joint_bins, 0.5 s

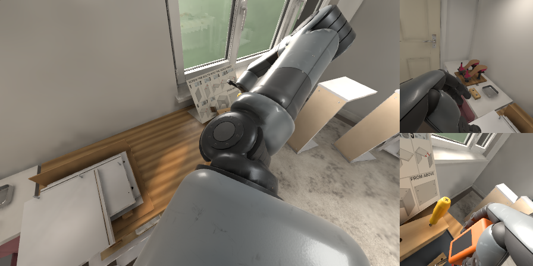R joints 65 128 -124 79 -98 35 -89, 137 -798 963, 4 -3 -100, -35 -94 2, 34, tips 2 22 121, 26 69 124, 6 76 125, -14 68 121. L joints 74 93 -68 138 -136 65 -38, 522 168 1137, 52 -48 -71, -68 -74 0, 49, tips 17 -14 124, 27 -80 125, 6 -80 125, -16 -81 121. Torso joints 729. Base. Head -64 49. Camera 84 -71 1486, 28 -59 -76, -90 -43 0

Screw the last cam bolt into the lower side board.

126 139 141 134 128 137 119 50 128 128 128 128 128 128 128 128 128 128 128 128 128 129 128 128 128 127 128 130 128 128 128 128 128 128 128 128 128 128 128 128 128 128 128 128 128 128
